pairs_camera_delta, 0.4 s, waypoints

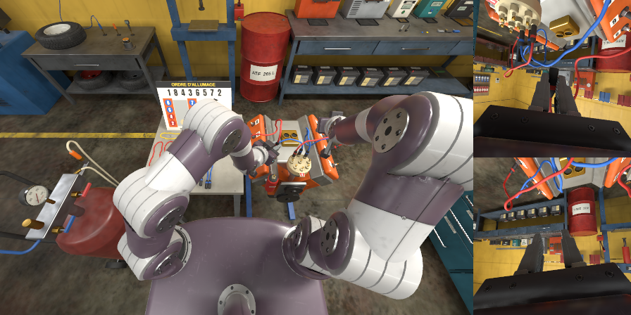R 336 -128 659, 26 -28 92, -96 -11 24, 32. L 163 -47 746, 60 -29 74, -71 -62 33, 14. Base. Head 0 57. Camera 1743, 0 -54 -84

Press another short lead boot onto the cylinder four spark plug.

R: position x=+65 y=+12 z=-20 rotation rx=+7.4 ry=+4.4 rz=+12.7 | L: position x=+74 y=+40 z=+52 rotation rx=+0.0 ry=+6.5 rz=+1.6 grip=-14 | base forward=+0 left=+0 turn_left=+0.0
